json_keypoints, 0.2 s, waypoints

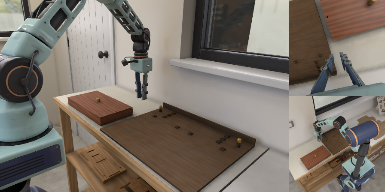R 573 158 94, 3 -1 -100, -1 100 -1, 26. Base. Camera -46 -588 433, 61 72 -34, 76 -65 1
{"arm": {"points": [570.0, 159.1, 214.0, 573.4, 135.2, 94.2, 573.1, 181.2, 93.9]}, "base": [0.0, 0.0, 0.000]}

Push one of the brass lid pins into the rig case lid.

{"arm": {"points": [604.3, 126.0, 213.5, 606.2, 101.8, 93.7, 605.9, 147.8, 93.3]}, "base": [0.1, 0.0, 0.000]}
